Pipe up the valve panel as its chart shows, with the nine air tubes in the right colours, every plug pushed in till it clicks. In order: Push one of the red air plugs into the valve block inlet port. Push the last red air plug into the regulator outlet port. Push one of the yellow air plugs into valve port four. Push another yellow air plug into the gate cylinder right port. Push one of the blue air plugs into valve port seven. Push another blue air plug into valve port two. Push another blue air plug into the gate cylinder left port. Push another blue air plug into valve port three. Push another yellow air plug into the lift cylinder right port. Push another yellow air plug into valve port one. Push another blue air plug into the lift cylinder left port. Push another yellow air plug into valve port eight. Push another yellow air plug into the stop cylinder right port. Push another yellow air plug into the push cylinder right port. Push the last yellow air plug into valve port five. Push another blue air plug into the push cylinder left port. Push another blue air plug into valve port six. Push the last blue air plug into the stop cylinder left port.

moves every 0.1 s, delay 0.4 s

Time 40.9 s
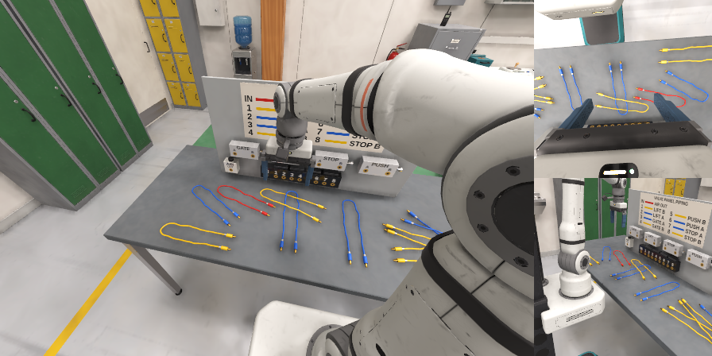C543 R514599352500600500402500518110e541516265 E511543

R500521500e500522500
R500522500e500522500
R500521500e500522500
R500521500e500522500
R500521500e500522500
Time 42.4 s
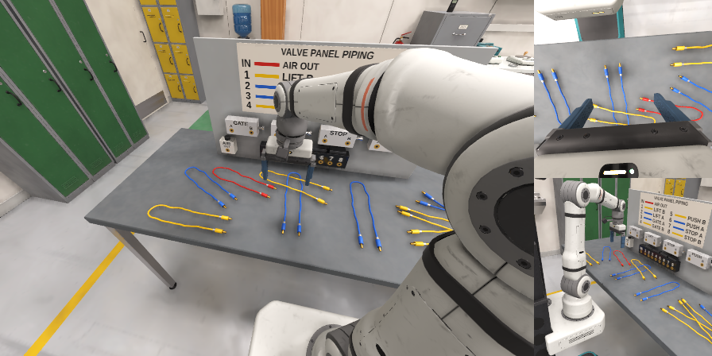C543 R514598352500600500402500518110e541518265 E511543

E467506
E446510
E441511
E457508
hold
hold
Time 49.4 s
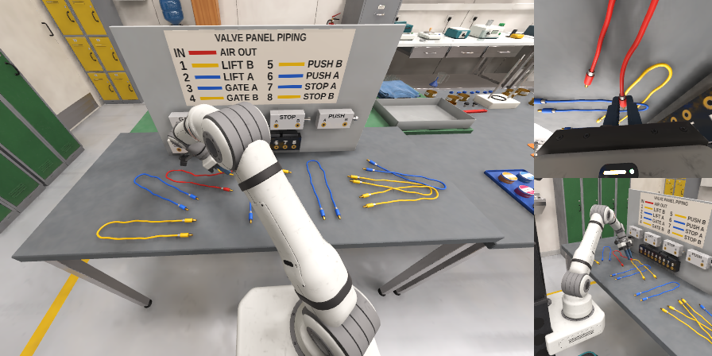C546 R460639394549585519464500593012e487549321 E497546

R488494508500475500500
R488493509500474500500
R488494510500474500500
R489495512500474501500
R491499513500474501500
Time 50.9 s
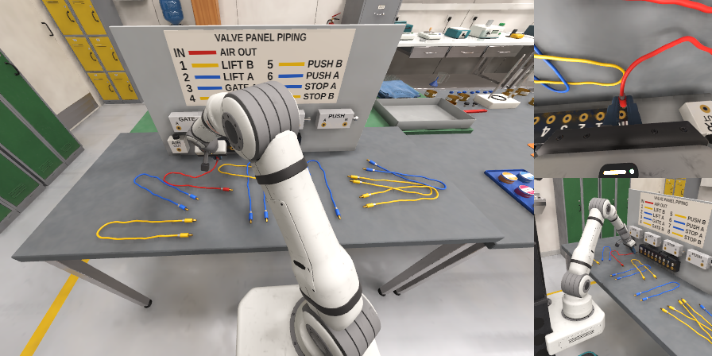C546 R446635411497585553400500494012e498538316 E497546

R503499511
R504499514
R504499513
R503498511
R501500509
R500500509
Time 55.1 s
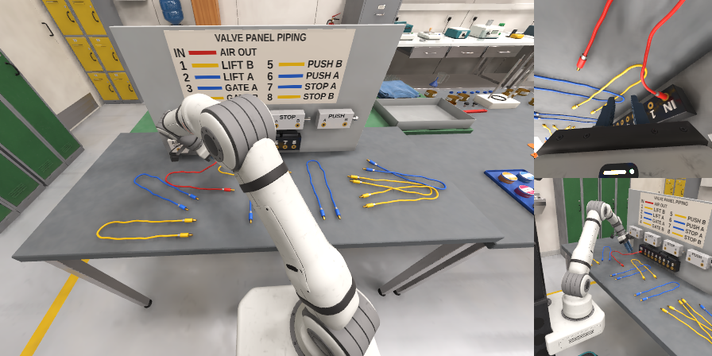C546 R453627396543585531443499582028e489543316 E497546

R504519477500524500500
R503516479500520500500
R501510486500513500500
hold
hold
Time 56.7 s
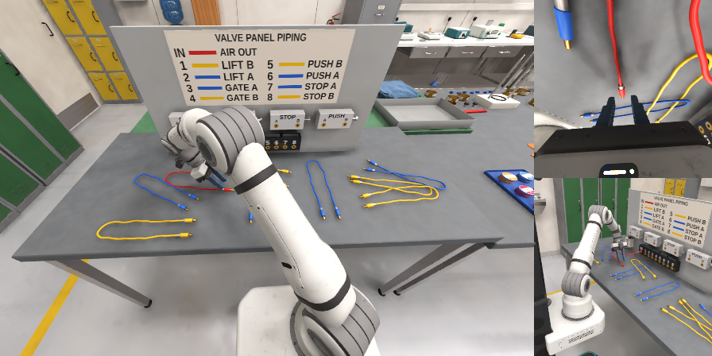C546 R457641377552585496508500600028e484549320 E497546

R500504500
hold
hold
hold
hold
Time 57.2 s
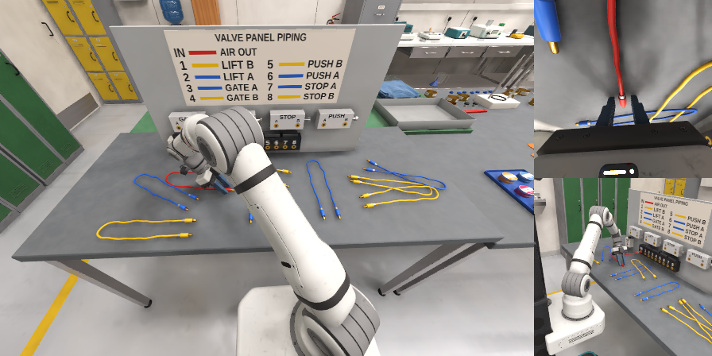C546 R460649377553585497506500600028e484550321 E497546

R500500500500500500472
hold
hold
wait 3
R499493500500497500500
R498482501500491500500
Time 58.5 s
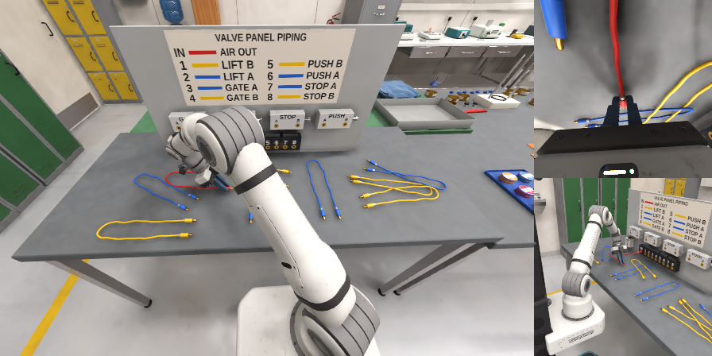C546 R459646377553585500501500600013e485549319 E497546

R465491516500474500500
R465496518500474500500
R465498518501473500500
R465499517501473500500
R465500517500474500500
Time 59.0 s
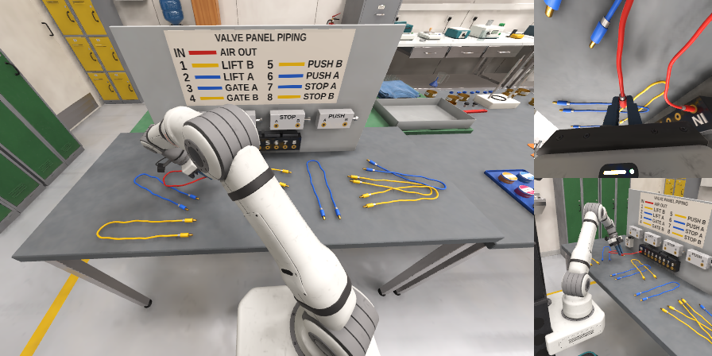C546 R445633382548585522458500591013e482546313 E497546

R464501518500474501500
R463501518500474501500
R462501517501473501500
R461501518501473500500
R464502521500475500500
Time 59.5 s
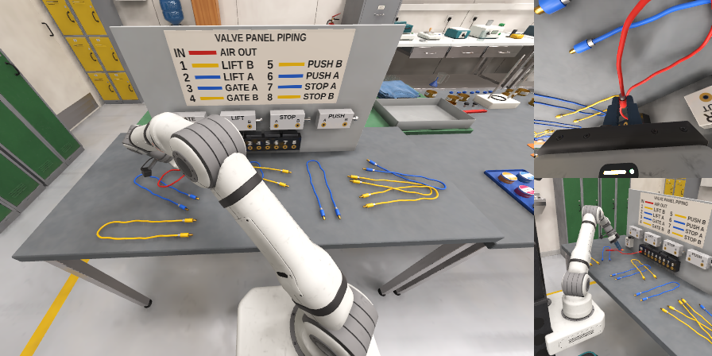C546 R426632391533585542421501561013e476551313 E497546

R468503525500477501500
R478505525500481501500
R488505522500486501500
R496503516500492501500
R499502508500496500500
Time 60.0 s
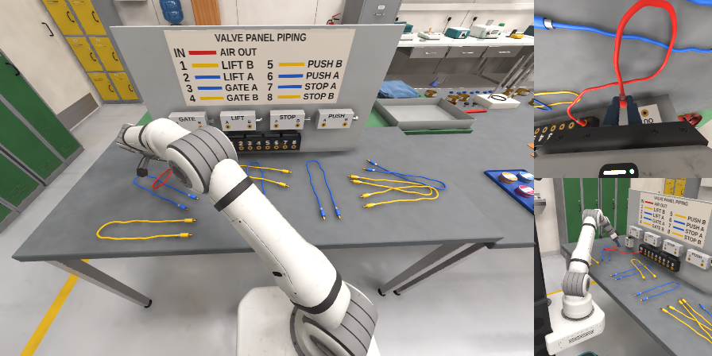C546 R408632400512585552402501522013e472558316 E497546

R500500501501499500500
hold
hold
R500499500
hold
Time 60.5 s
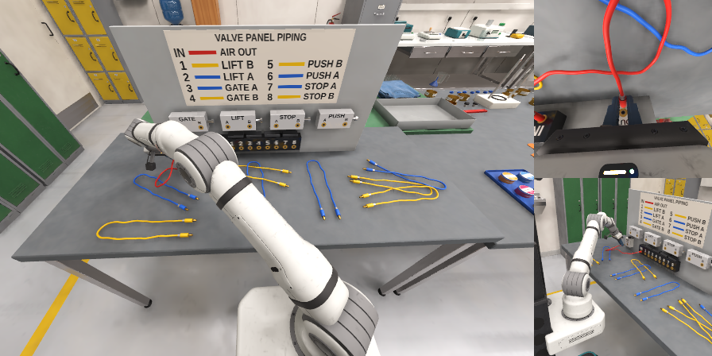C546 R400635410497585553400500495013e471564321 E497546

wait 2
R501500506499500500500
R502499512
R502500514
R501500510
R500499508
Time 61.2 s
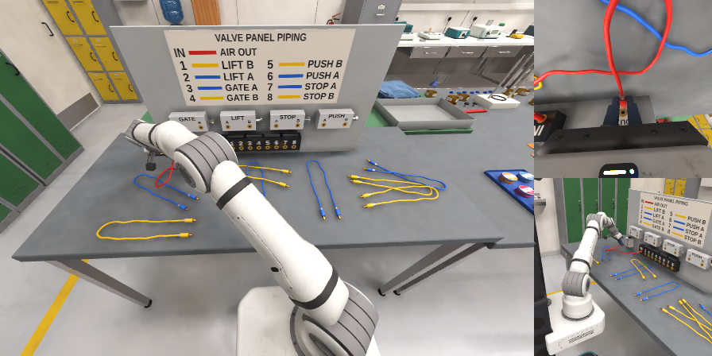C546 R400635410498585553400500495013e471563321 E497546

R500500508
R500500509
R499500510
R499500511
R499501511
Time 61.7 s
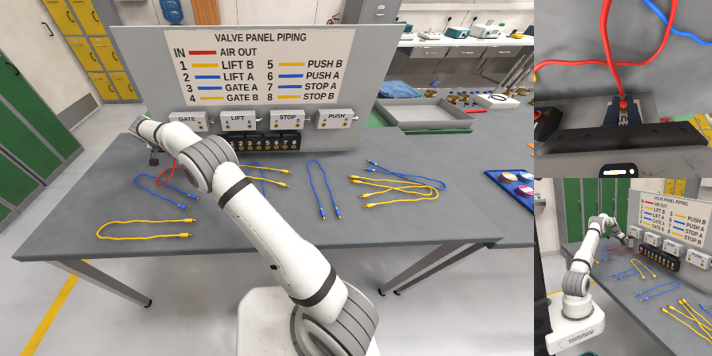C546 R400634416498585553400500495013e471568325 E497546

R499501511
R499501508
R499500505502499501500
R500501502
hold
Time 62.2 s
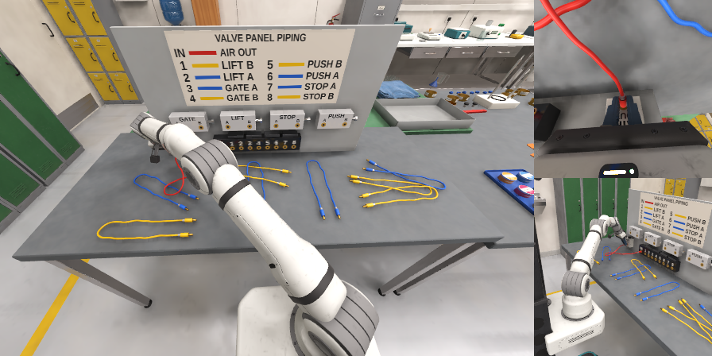C545 R400634420498586552400501496013e470572328 E497546

hold
hold
R500500500
hold
hold
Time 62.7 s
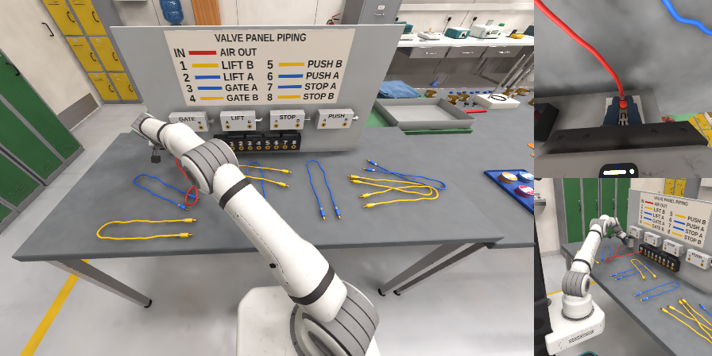C545 R400634420497585553400500495013e470571327 E497546

hold
R500500500500500500516
hold
hold
R500500500
R501496498500502500500
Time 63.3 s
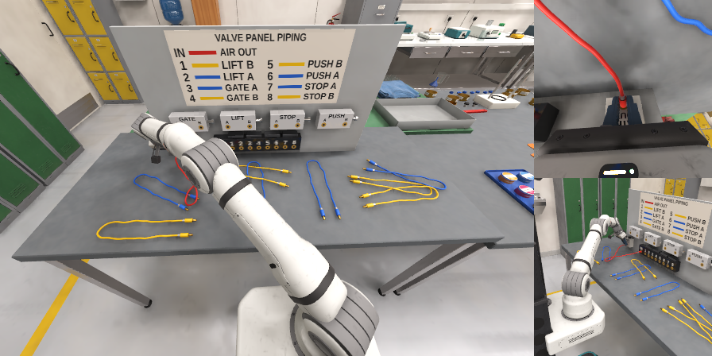C546 R400634419497585553400500495013e470570326 E497546

R503485492500506500500
R510477486500510500500
R524478483500514500500
R539484485500517500500
R549490488500520500500
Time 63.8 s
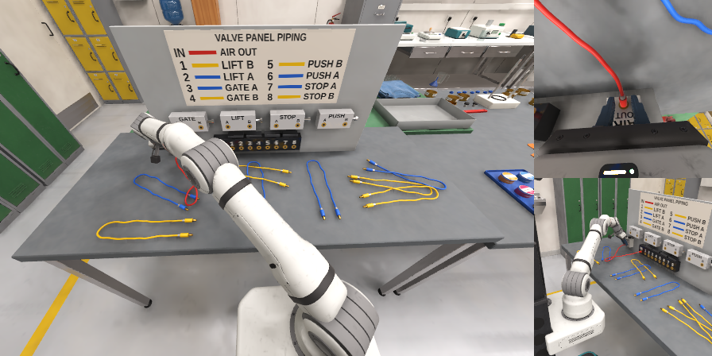C546 R401633419498585553400500497029e470570326 E497546

R554495490500522500500
R556500492499523499500
R557502493499524499500
R557503493500526500500
R557505494500527500500
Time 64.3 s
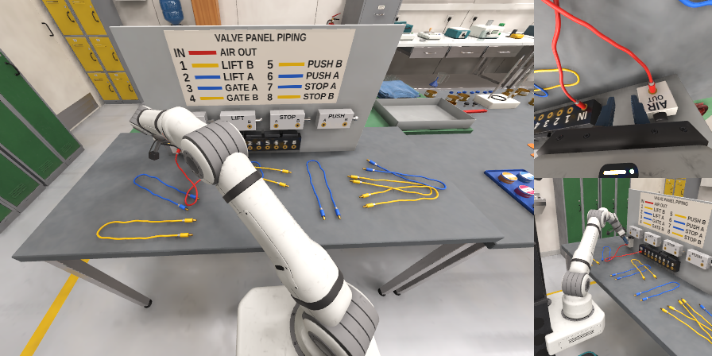C546 R418625412513585551403499526029e477557321 E497546

R557507495500526499500
R556508496499526499500
R555509496499527500500
R554510496500527500500
R554511496500526500500
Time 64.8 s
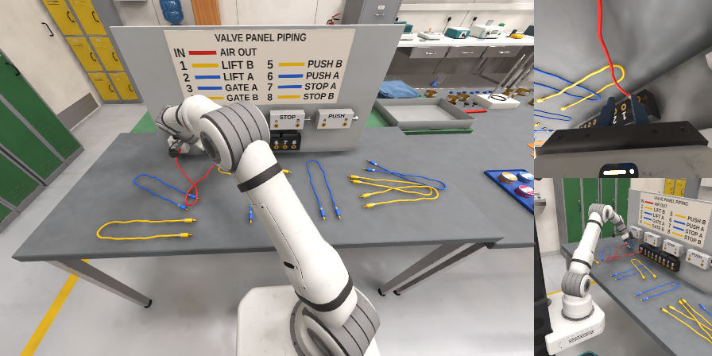C546 R448626408534585540425499566029e487547319 E497546

R554511496500525499500
R553511496500524499500
R552511496499524500500
R552511496499523500500
R551511497500521500500
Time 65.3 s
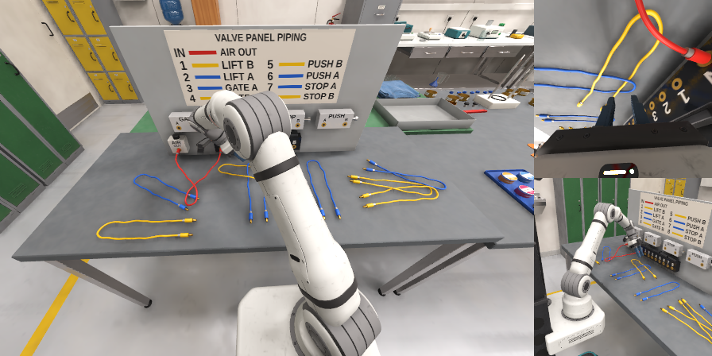C546 R477632407549585520464499593029e496545324 E497546

R546511497500518499500
R539509498500514500500
R530507499500511500500
R521504499500507500500
R511502499500503499500
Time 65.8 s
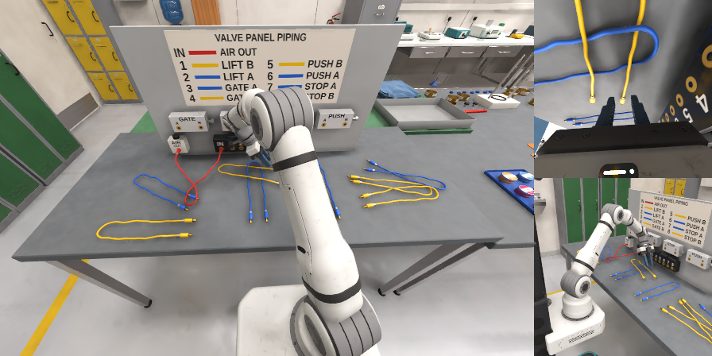C546 R505638405552585498504500600029e507545330 E497546

hold
R500500500500500500500
hold
hold
hold
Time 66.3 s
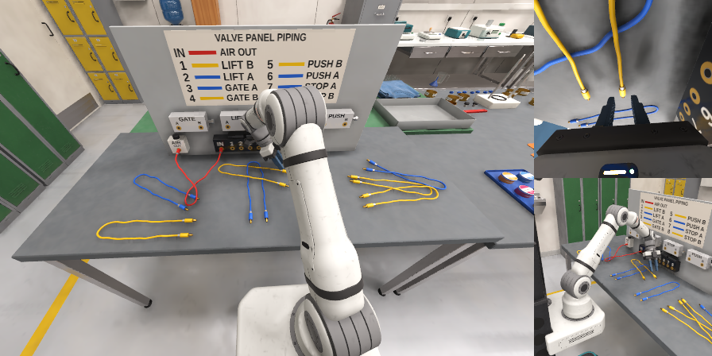C546 R517641404552585490519500598029e513545333 E497546

R504504499501498503500
R508509498502497505500
R509513498501497505500
R505516499501498503500
R502514500
R501509499500500501500
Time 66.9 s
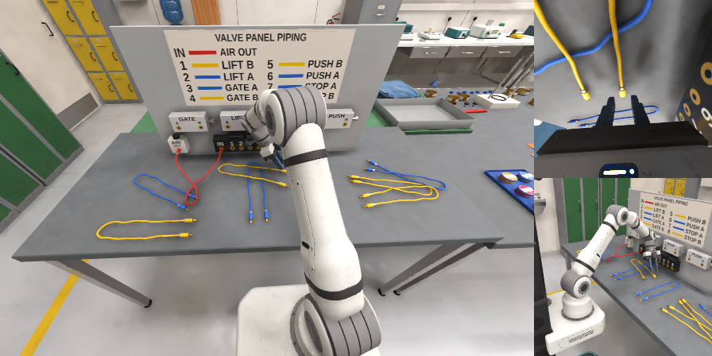C546 R517642404551586491517500598029e514545333 E497546

R500504499
R500502500
R500500500
hold
hold
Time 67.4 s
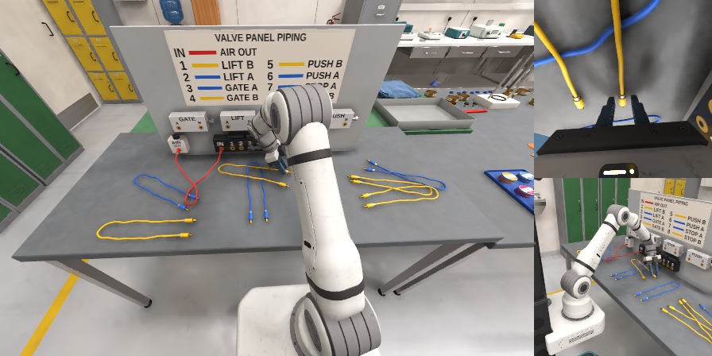C546 R520648404546588494515499599029e516545333 E497546

hold
R500500500500500500471
hold
hold
hold
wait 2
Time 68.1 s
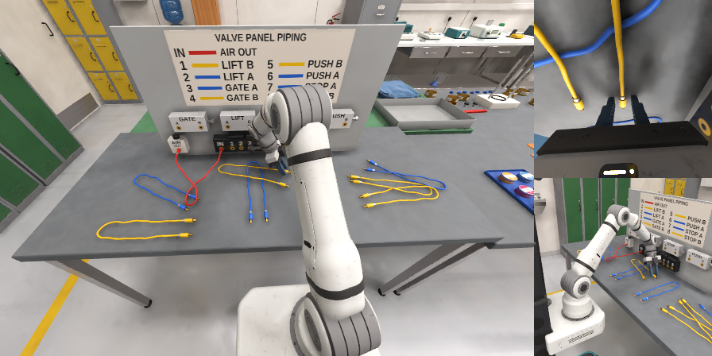C546 R520649404546589493515500599026e516545333 E497546

R500498500500498500500
R500489501500490499500
R499480502500480499500
R495477502500475499500
R491480501500473499500
R485486502500472499500
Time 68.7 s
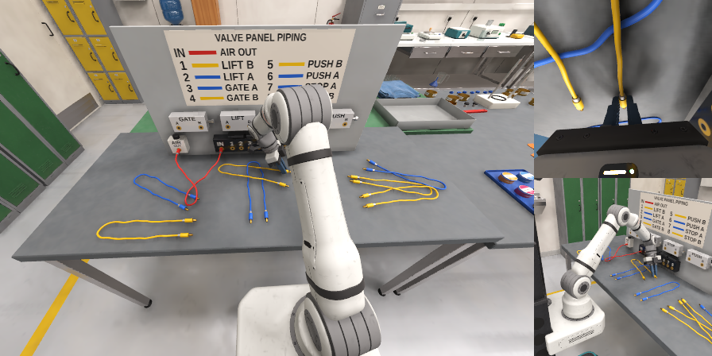C546 R520649404546589494514500599012e516545333 E497546

R482490502501472499500
R480493502501473499500
R480493501500473499500
R479494502500472499500
R479495502501472499500
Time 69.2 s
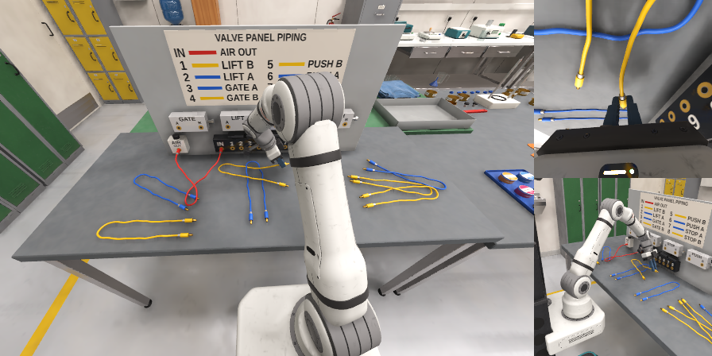C546 R516639405546588514470500596012e516536323 E497546

R479496502501472500500
R478495501501473500500
R478495502501473500500
R477495503501472500500
R480497508501472500500
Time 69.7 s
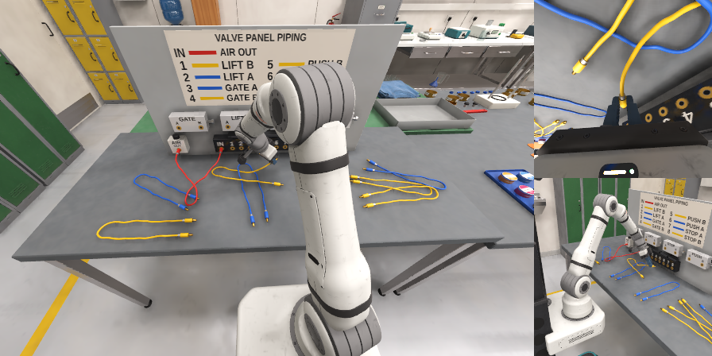C546 R506636406537586535431500572012e515531315 E497546

R482500513501473500500
R488503518501476500500
R493504519501479500500
R498502512501487500500
hold
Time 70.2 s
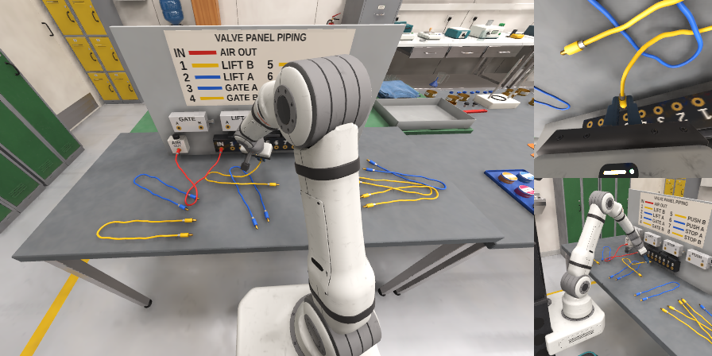C546 R493633408513585551403500524012e517528310 E497546

hold
hold
hold
R501499506498500500500
R502498513496500500500
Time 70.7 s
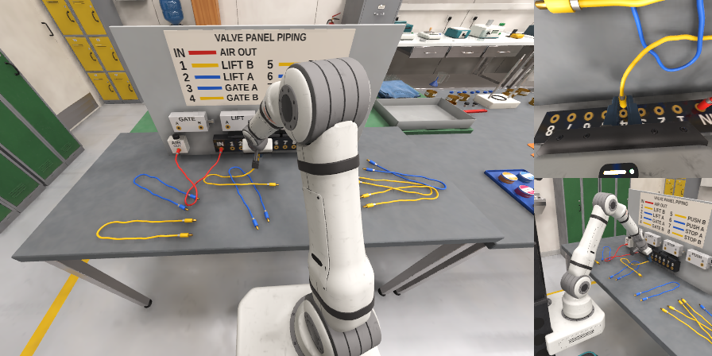C546 R490635415497584554400500495012e518530313 E497546

R501498514
R500499510
R500499508
R500500508
R500500509
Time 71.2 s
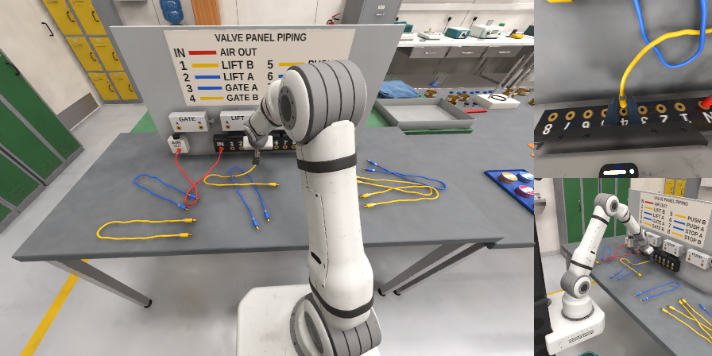C546 R490634418498586551400500495012e518531315 E497546

R499500509
R499500510
R499500510
R499500510501500500500
R499500509
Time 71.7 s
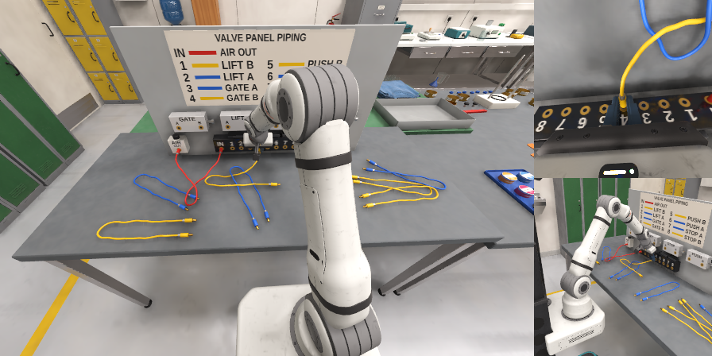C545 R490634423498586550400500495012e518533319 E497546

R499500504
R499500501
R499500500
hold
hold
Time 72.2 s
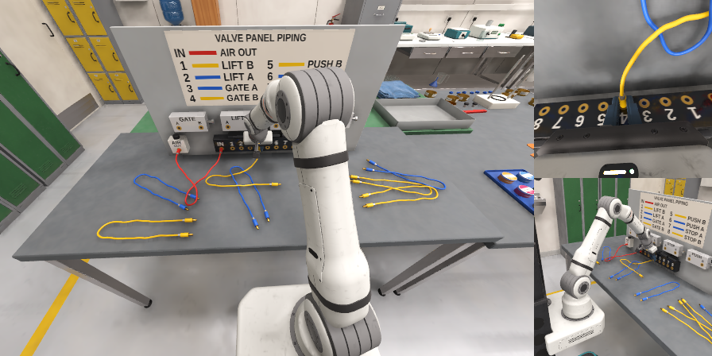C545 R490634425498587549400501496012e517534321 E497546

R499500500500500500516
hold
hold
R500500500
hold
hold
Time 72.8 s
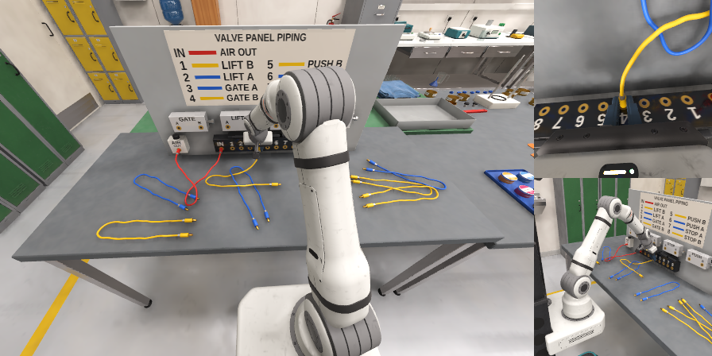C546 R490634424498586550400501496012e517534320 E497546

R501494497500505500500
R503484491501514500500
R504478485501521500500
R505478482500525500500
R507485481500526500500
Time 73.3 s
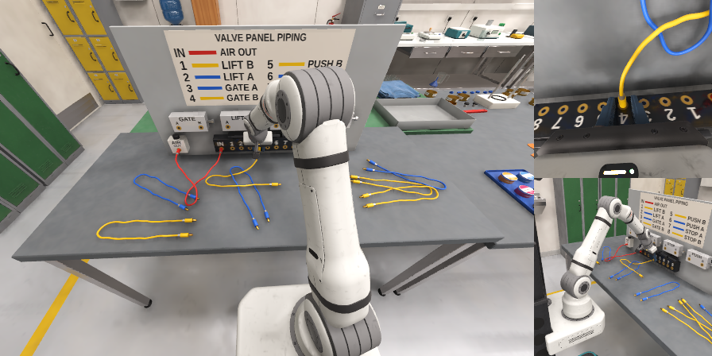C546 R490634424498586550400501496028e517534320 E497546

R510493479501526500500
R511500477501526500500
R512503477500527500500
R511505477500527500500
R510507477500526499500
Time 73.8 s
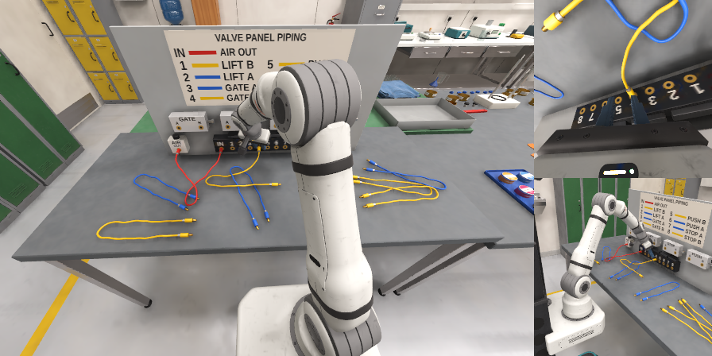C546 R493625416518586548407500536028e516530313 E497546

R509508477500526499500
R509510478500526500500
R508511478500526500500
R507513477500526500500
R506516477499526499500
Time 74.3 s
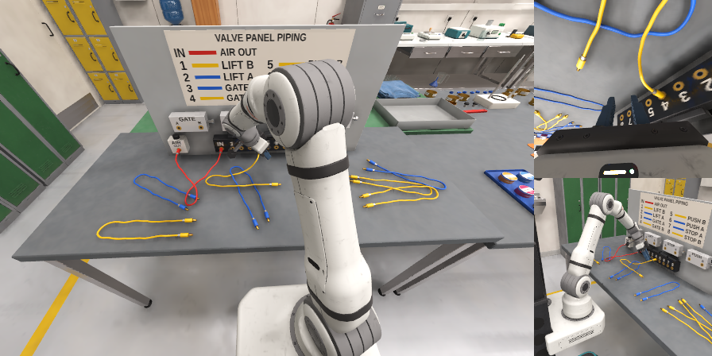C546 R498627405537585536431499572028e513530312 E497546

R506517477499526499500
R505517478500524500500
R504516480500521500500
R503512485500514500500
R501506494500507500500
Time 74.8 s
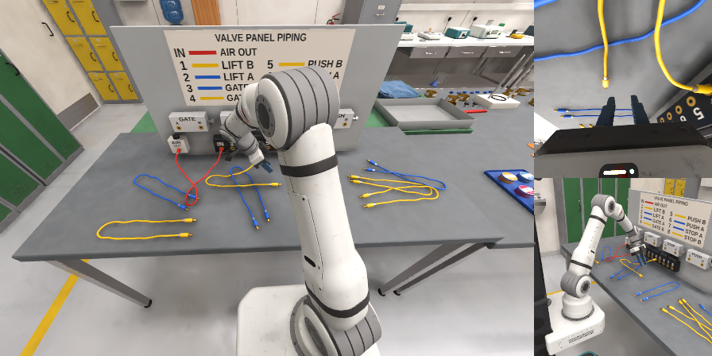C546 R503634392551585512477500597028e510533315 E497546

hold
R500499500
hold
hold
R504504500500496502500
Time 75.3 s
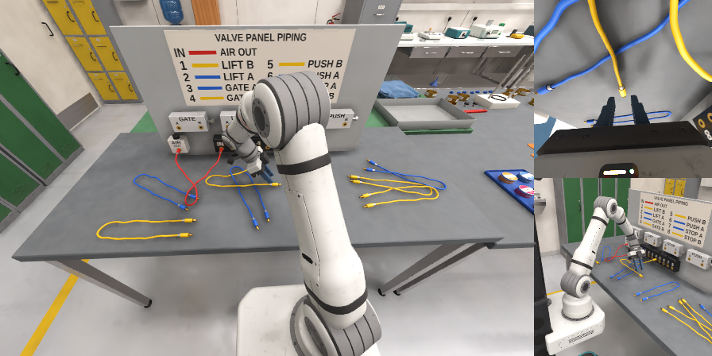C546 R504640385553585499504499600028e509535319 E497546

R508510500500492504500
R509514499500493504500
R505516499499496502500
R502514500499498501500
R501510500
hold
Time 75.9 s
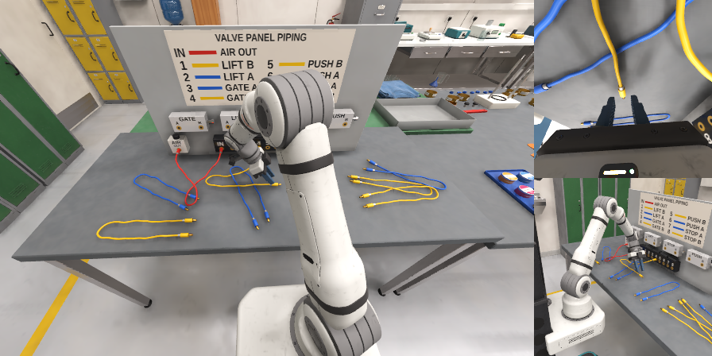C546 R506642385550587501498500600028e510534318 E497546

hold
hold
hold
R500500500
hold
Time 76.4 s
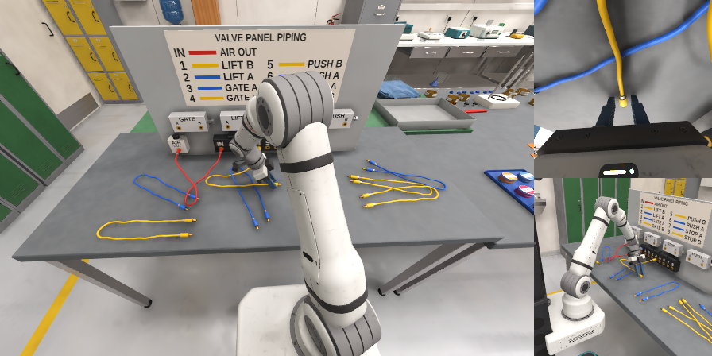C546 R507648384548588503494500600028e510536320 E497546

hold
R500500500500500500472
hold
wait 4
R499493500500497500500
R498481501500493500500
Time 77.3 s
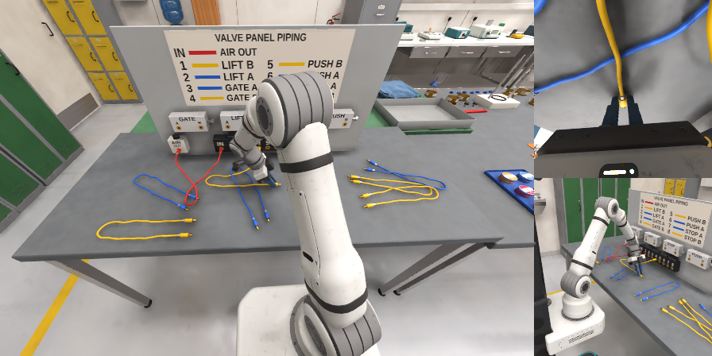C546 R507649384548588503494500600014e510536320 E497546

R490472503501488500500
R476469507501483499500
R463469510500479499500
R457471511500477499500
R456473512500475499500
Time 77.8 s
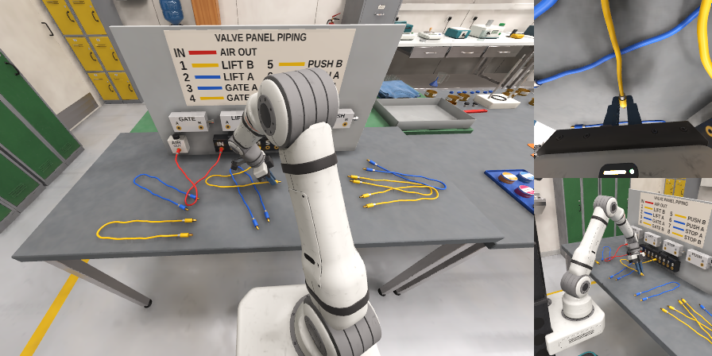C546 R507643385548588506487500599012e511534317 E497546

R454475512501473499500
R453477512501473499500
R454478512501473500500
R454479513501473500500
R454480513501473500500
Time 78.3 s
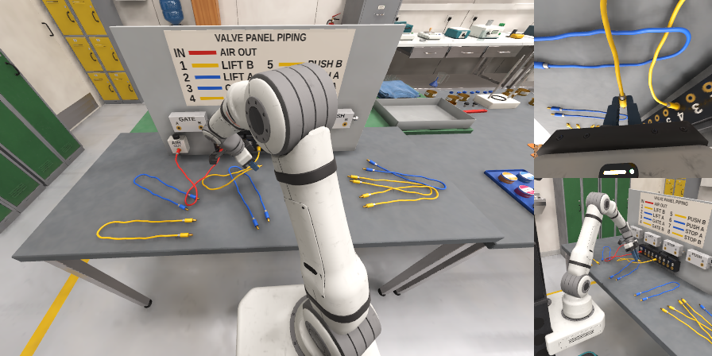C546 R486628390543587526448500586012e508530309 E497546

R452480512501474500500
R451480513501474500500
R450481514501474500500
R450481514501474500500
R455484516501477500500
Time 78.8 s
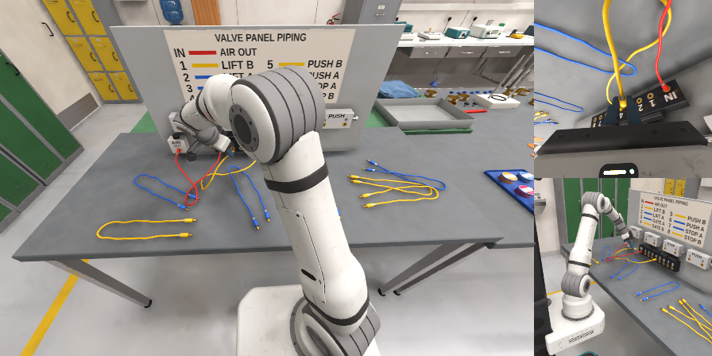C546 R461617396526586545414500551012e503530305 E497546

R464488519501481500500
R475495522501486501500
R488500522500490501500
R496502516500494501500
R499501507501497500500
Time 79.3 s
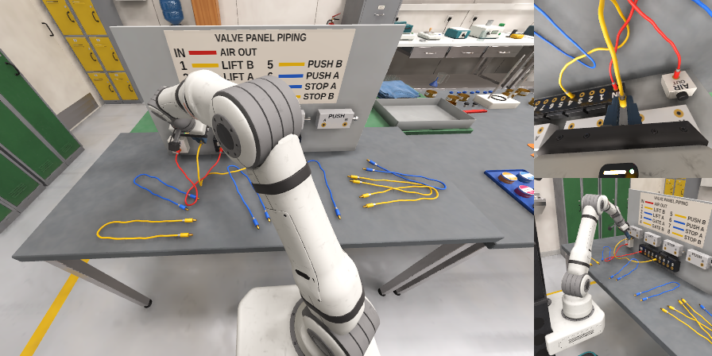C546 R438608403507585552401501512012e497534307 E497546

R500500501
R500500499500500500500
R501500500
hold
hold
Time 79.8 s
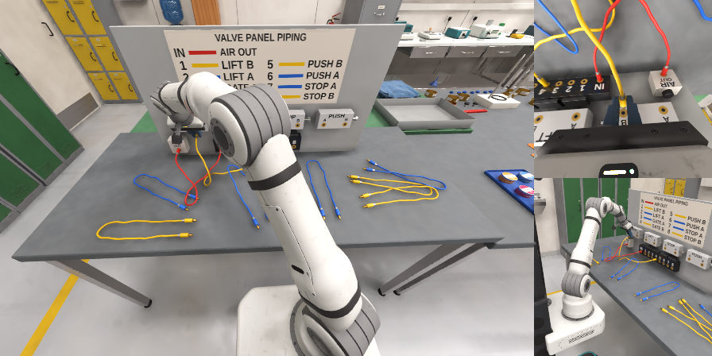C546 R431607412497584554400500495012e494538313 E497546

hold
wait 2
R500499507
R501498513499501500500
R501499514
R500499510
